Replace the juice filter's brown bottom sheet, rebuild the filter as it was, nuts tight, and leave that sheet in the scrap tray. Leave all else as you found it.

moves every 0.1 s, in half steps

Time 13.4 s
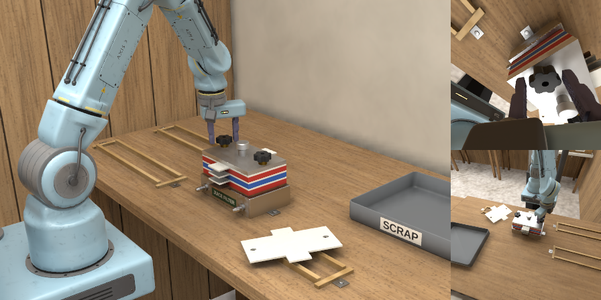C520 R484629608500600500600500510047e458522555

R503498523500614500500
R509500520500614500500
R513502518500616500500
R516502517502616500500
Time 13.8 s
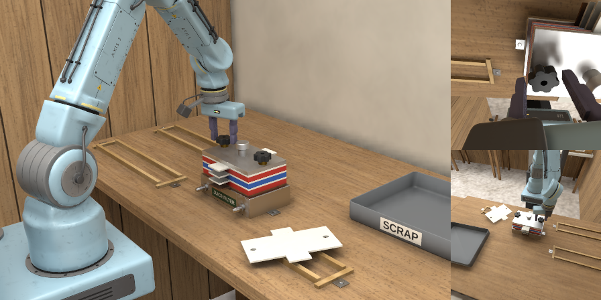C520 R485629612500600500580500440047e453524562

R518500513502616500500
R521498507500614500500
R524500502500616500500
R523502497500614500500
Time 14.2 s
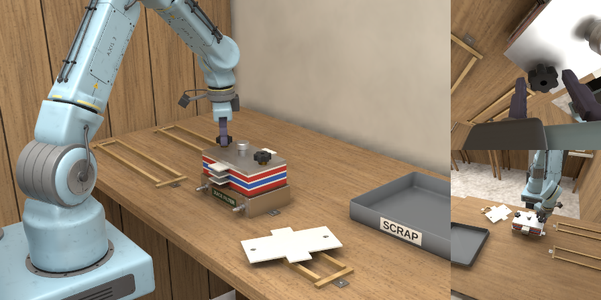C520 R490629615500600500494500400047e449526568

R521500493500614500500
R520500489500614500500
R517500482500616500500
R513500480502614500500
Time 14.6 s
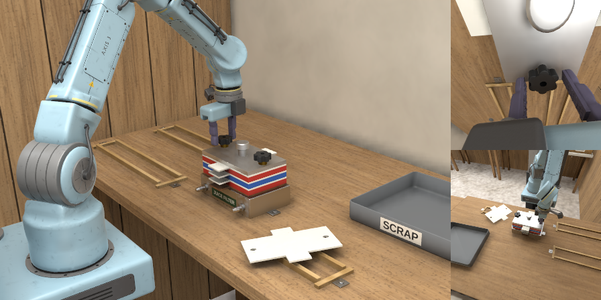C520 R494629612500600500420499440047e445527573

R509500479502616498500
R501500478500614500500
R493500481500614500500
R490500484500592500500
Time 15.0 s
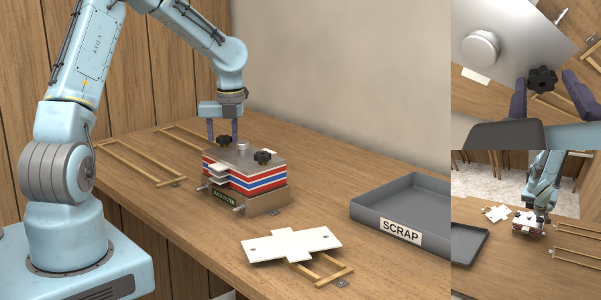C520 R495629608500600500403500523047e438529578

R493500491500546500500
hold
hold
hold
R500500502500500500460
